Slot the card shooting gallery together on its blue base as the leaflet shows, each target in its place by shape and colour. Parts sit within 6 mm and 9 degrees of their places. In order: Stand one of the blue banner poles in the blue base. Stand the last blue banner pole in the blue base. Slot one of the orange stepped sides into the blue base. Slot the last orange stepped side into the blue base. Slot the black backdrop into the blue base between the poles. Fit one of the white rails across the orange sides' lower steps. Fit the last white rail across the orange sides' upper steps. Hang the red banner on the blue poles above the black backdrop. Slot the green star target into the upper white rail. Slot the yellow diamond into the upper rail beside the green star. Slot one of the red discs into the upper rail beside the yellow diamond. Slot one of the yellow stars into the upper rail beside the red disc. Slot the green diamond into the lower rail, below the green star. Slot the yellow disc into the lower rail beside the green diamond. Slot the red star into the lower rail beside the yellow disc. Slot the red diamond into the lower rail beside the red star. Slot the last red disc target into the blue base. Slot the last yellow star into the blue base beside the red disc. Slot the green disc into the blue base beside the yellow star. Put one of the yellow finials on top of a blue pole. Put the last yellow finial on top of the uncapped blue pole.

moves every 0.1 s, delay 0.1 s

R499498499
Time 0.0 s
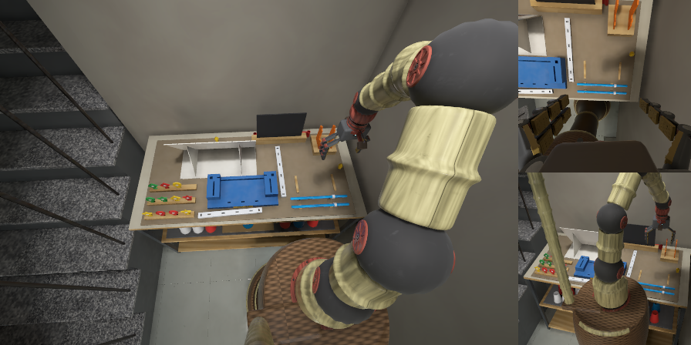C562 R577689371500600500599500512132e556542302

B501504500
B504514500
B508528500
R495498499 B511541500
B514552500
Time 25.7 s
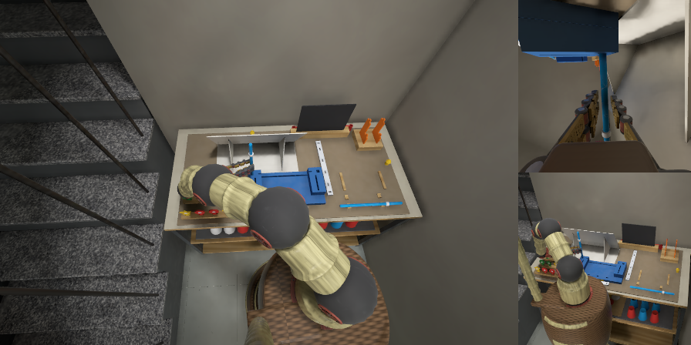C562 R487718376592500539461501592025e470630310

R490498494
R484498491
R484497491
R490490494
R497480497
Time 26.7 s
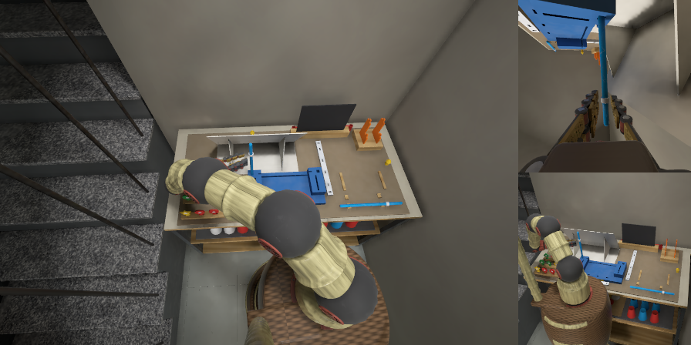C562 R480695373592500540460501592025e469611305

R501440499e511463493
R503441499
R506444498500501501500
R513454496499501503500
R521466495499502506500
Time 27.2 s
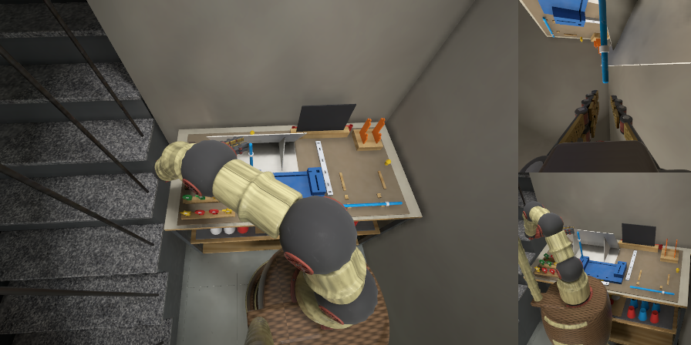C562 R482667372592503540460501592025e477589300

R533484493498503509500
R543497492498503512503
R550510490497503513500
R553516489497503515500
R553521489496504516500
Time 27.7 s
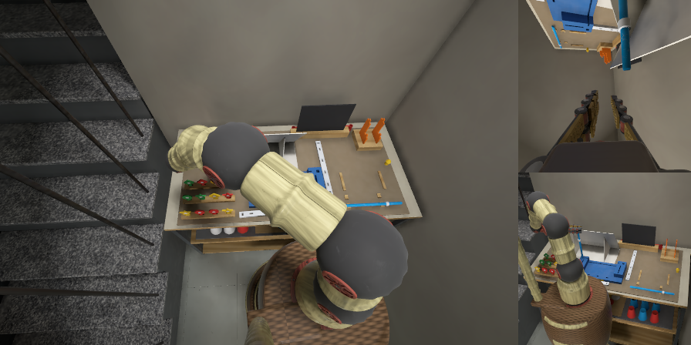C562 R503668368591523535464497593028e492573296

R553521489496504516500e537481493
R553521489496504516500e538482492
R554521488496503516500e539483490
R554520489496503516500
R554521488496503516500
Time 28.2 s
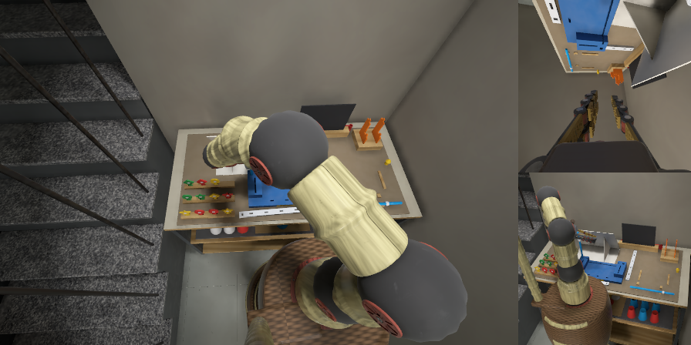C562 R529679363583549528471494596028e512563290

R553521489496503516500
R552520489496503516500
R553520489496503515500
R553520489497503515500
R553521489496503515500
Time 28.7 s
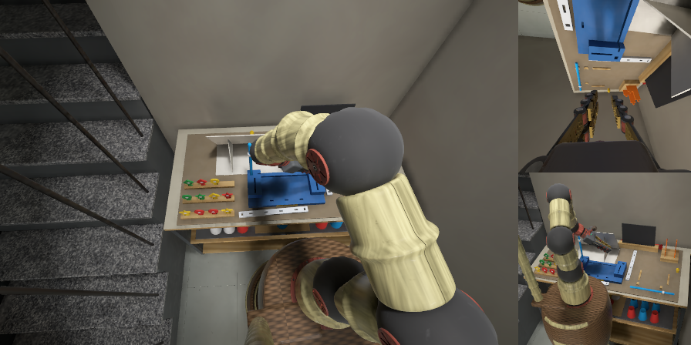C562 R555690357567571520478493597028e529556284

R553520489496503516500
R554520489496503516500
R554520488497503515500e529498503
R553519489497503515500e530500507
R553519489496503515500
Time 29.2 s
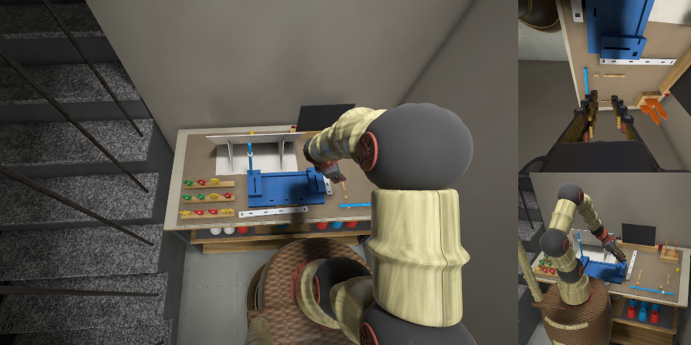C562 R580701352546588512486494599028e544554284

R553519489496503515500
R553521488496503515500
R552520489497503514500
R551520489497503514500e551508524
R550519489496502514500
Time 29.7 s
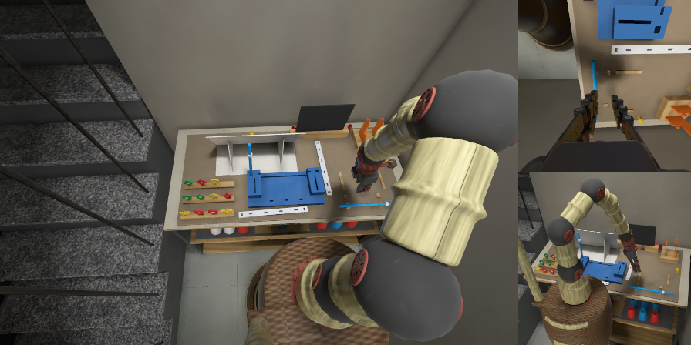C562 R606713346521598505493496600028e567553297

R548519489497502514500e553519516
R541525490497502512500e550526516
R533532493498502510500e543532515
R521535495498501506500e534533517
R511534497
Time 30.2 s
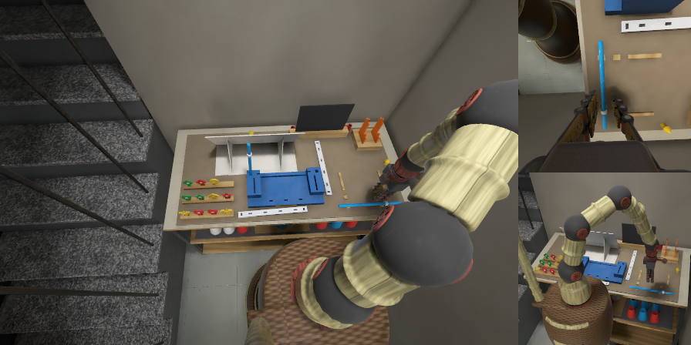C562 R625727342500600500497500600028e590565304

R503526498500500500500
R500515499
R499506499
hold
hold
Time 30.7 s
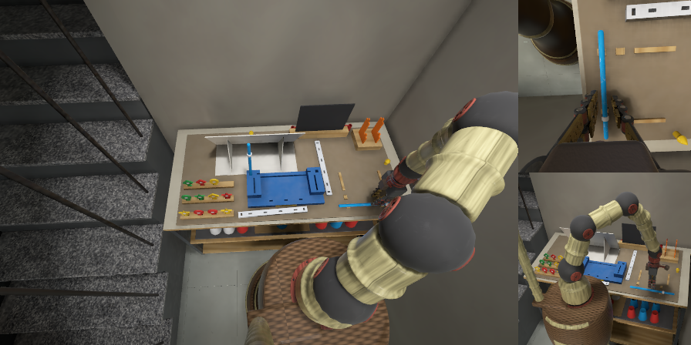C562 R626735341500600500497500600028e594572307

hold
hold
hold
R498498499
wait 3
R499503498
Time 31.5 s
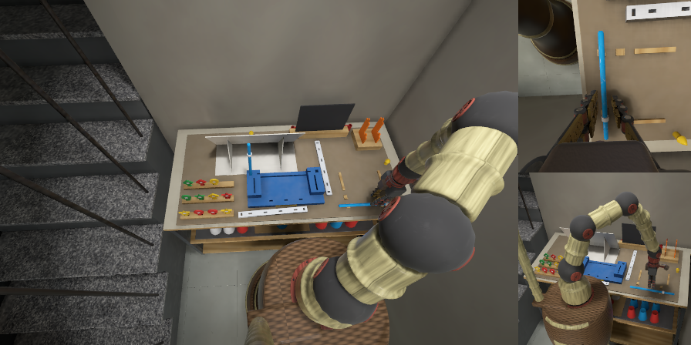C562 R626735342500600500497500600028e594571307

R498508498
R498515497
R499519498
R499522498
R499521499500500500482
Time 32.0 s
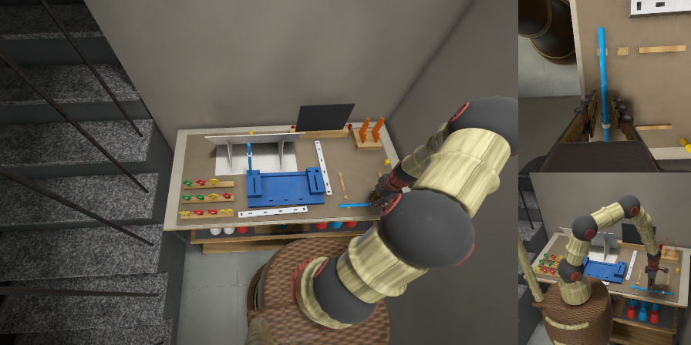C562 R625744341500600500497500600028e596578310

R499515499
R499509498
R499503499
hold
hold
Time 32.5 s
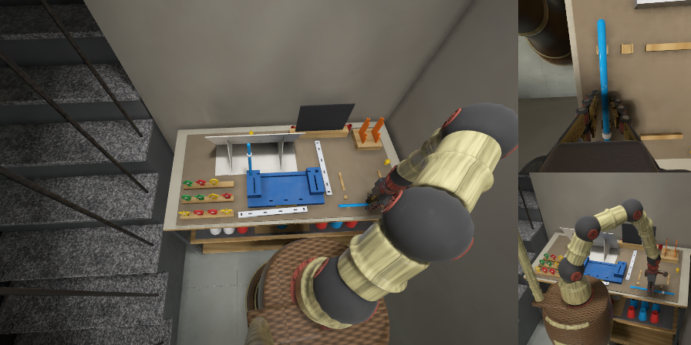C562 R625749341500600500497500600016e598582311

hold
hold
hold
R499498499501500500496
hold
hold
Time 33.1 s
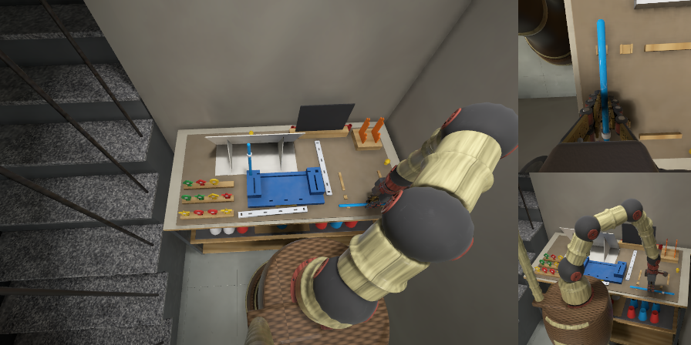C562 R625749341500600500497500600013e598582311

hold
R500492499
R499485499
R498476500499503501500
R494471501497508503500
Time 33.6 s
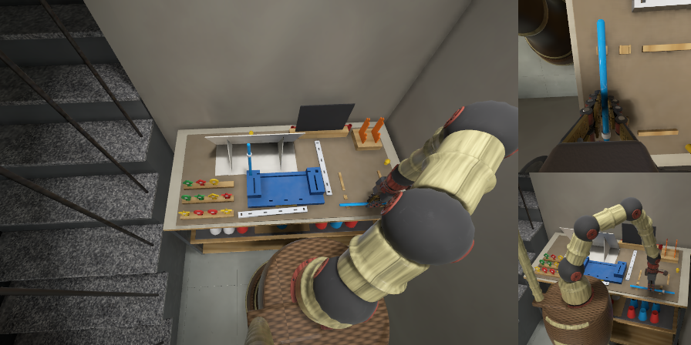C562 R625744341500600500498500600013e596578310

R491472505495515507500
R487477507494520510500
R485482509493523512500
R485485509493525512500
R484486509493526512500
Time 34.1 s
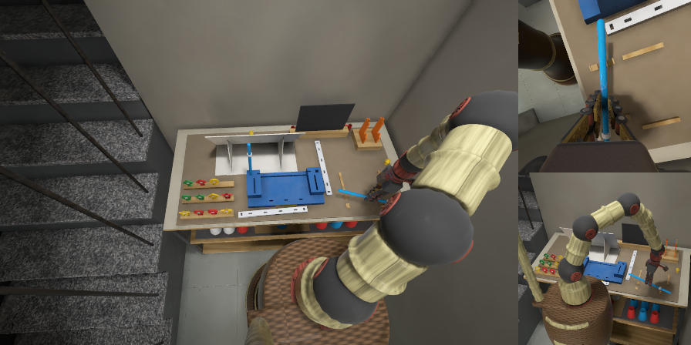C562 R619733345483598493530512595013e595574310

R484486509493526512500
R484486509493525512500
R484486509493525512500
R484486509493526512500
R485486509493526513500
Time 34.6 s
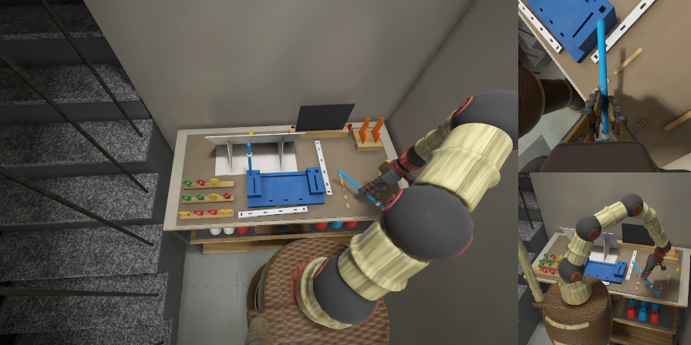C562 R612727350461592494563532571013e598575311

R484486509492525513500
R484486509492525512500
R484486510491525512500
R484485510490524512500
R484485510488523513500
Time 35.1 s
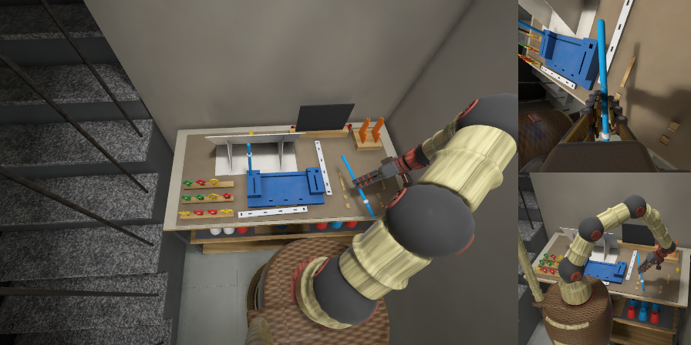C562 R604721355442581502577555533013e602577311

R484485510487523513500
R483485510486522513500
R483484510485521513500
R483485509484520513500
R483485509483519513500
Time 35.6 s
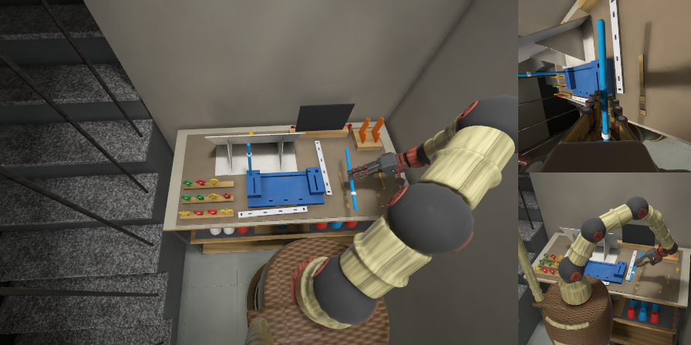C562 R596714361427568508567573488013e604580313

R483485509482517514500
R484485510481516514500
R485485510481515515500
R484485509480514515500
R484485508480512515500
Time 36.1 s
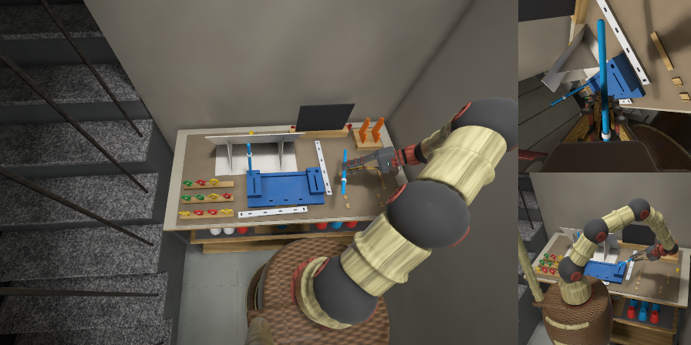C562 R588707366415551510539576447013e606584317

R485484509480511515500
R485485508479511516500
R485485509479511516500
R484486509479511516500
R485485509479511516500
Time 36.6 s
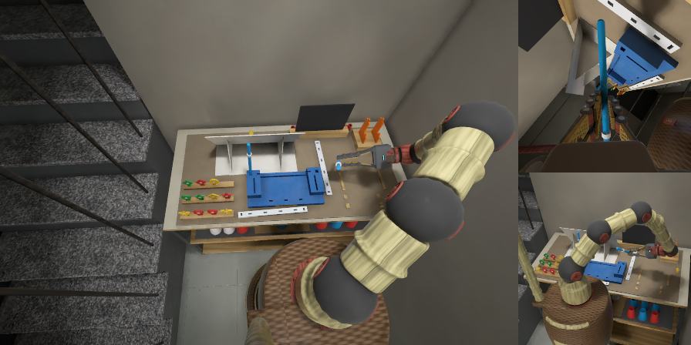C562 R581700372405530512508557418013e607590321

R485486508479511517500
R485485509479511516500
R485486509479511516500
R486486509480511516500
R487491508481510515500
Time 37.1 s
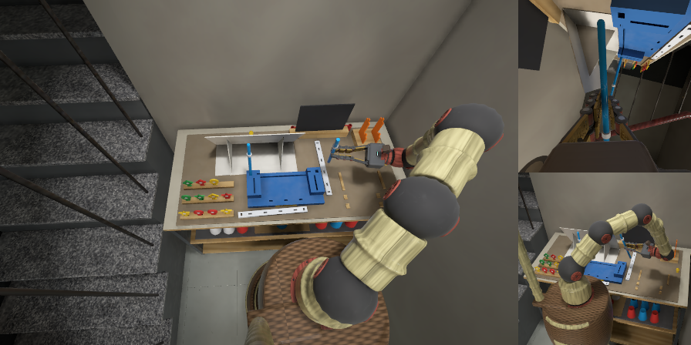C562 R574694377403509523479521405013e607595323

R488498507484508513500
R491508505488506509500
R495516502493504505500
R498517500497502502500
R498513499
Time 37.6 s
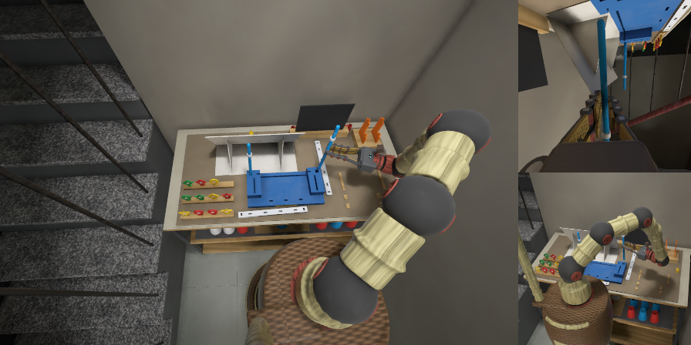C562 R571698380405500531469500405013e608602325

hold
hold
R499498499
hold
hold
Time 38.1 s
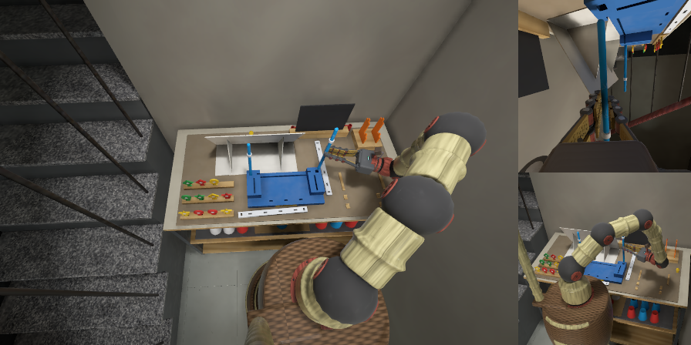C562 R571700380405500531469500405013e608603326

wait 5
R500499498
R500502497
R500504497
R499504497
R500504497
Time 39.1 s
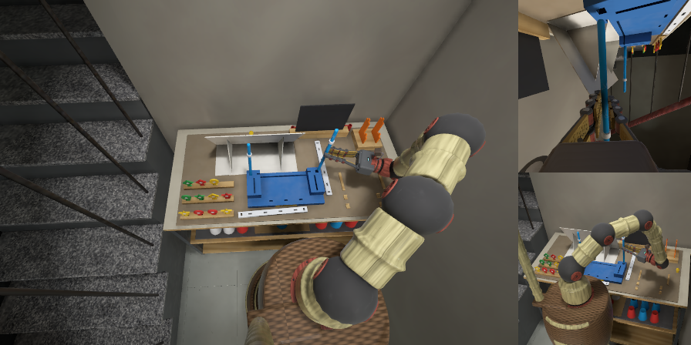C562 R571702379405500531469500405013e609605326

R499504497
R498504498
R496503499
R496503500
R496503500
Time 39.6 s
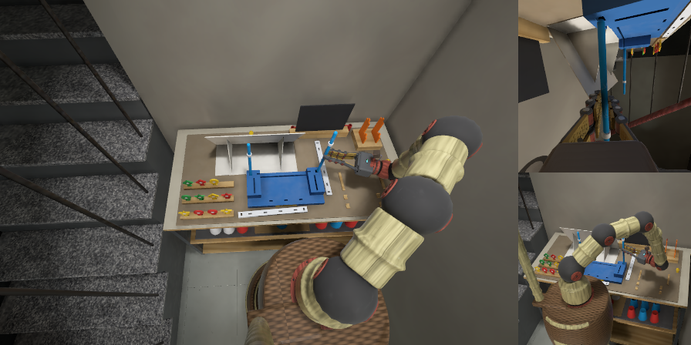C562 R570704379405500531469500405013e609607326

R497504499
R499504498
R500504498
R500504499
R499505499
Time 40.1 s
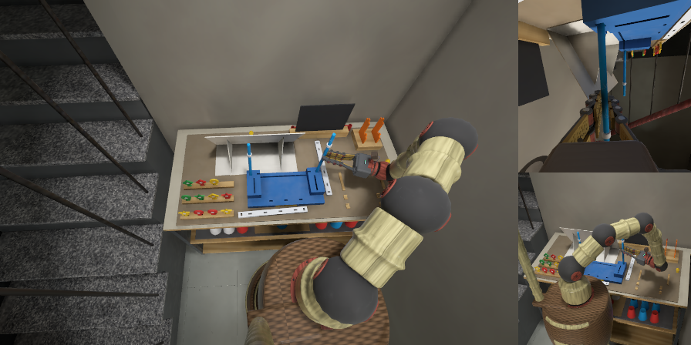C562 R570707379405500531469500405013e609610327

R499504499
R499504499
R499504499
R499505498
R499505499
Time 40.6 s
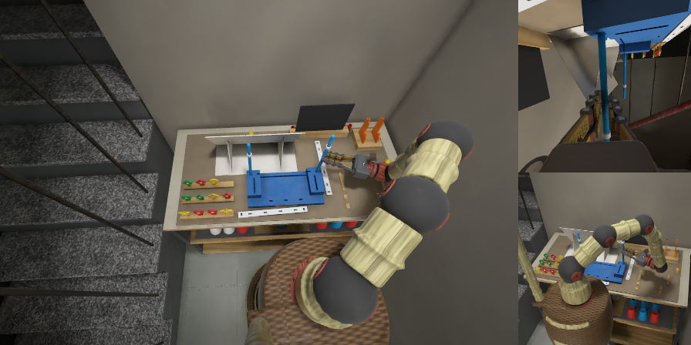C562 R570710379405500531469500405013e610613327

R499505499
R499504499
R499504499
R500504499
R500504499
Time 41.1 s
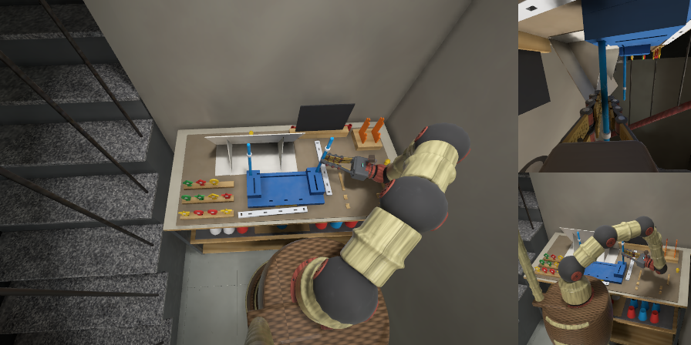C562 R570713379405500531469500405013e610616328

R499505498
R499505498
R499504499
R499504499
R499504499
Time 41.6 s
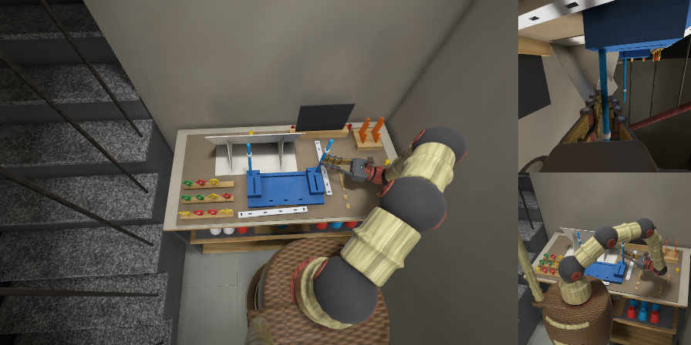C562 R570717379405500531469500405013e610618328

R499505499
R499504499
R499503499
R499498499
hold
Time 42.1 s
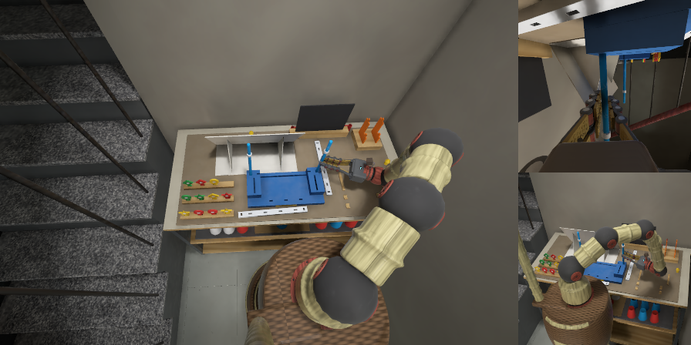C562 R570718379405499531469500405013e610620329

hold
hold
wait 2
R499498498500500500512
hold
hold
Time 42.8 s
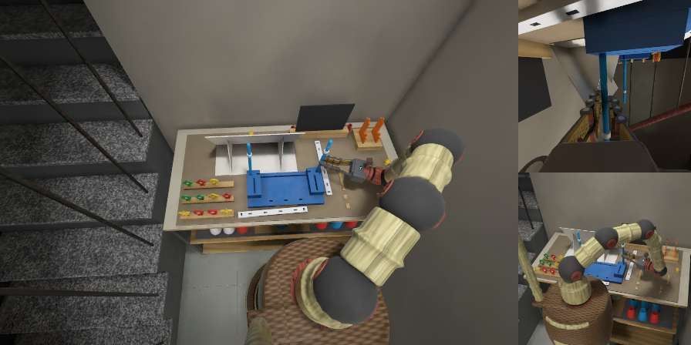C562 R570718379405499531469500405013e610620328

hold
hold
hold
hold
hold
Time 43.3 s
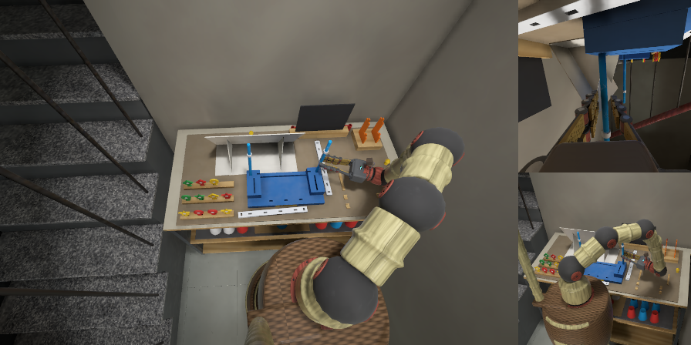C562 R570718379405500531469500405025e610620328

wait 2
R505499497
R511499495
R517498494
R518496494
R513490496501499499500
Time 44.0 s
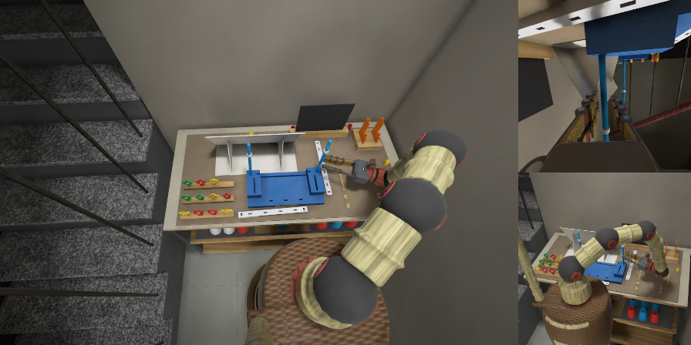C562 R575718377405499531469500405025e614620326

R507483500502498497500
R507478507505495493500
R511478513508491489500
R517482520512487484500
R520487523514485482500
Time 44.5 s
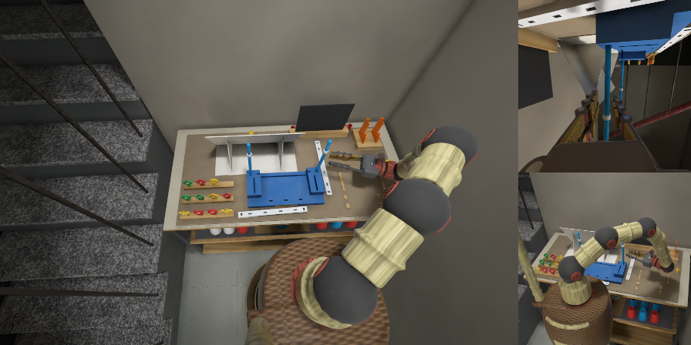C562 R581710381403508523478510403025e612611327

R522490525514484481500
R522492524514484481500
R522491524515484480500
R522491523515484480500
R522491524515484480500
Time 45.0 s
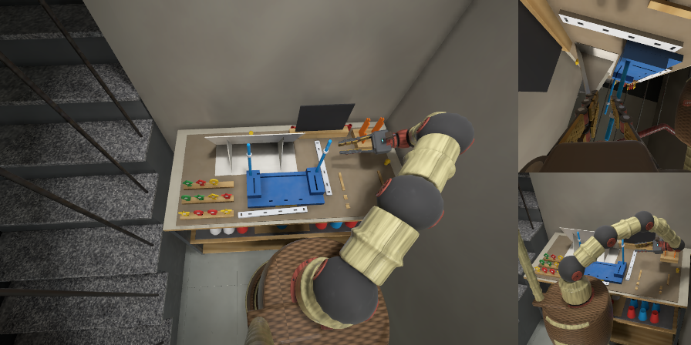C562 R593706393407538502513536408025e607607332

R523492524515485480500
R523491525515485481500
R523491525515485480500
R522492524515484480500
R522491524515484480500
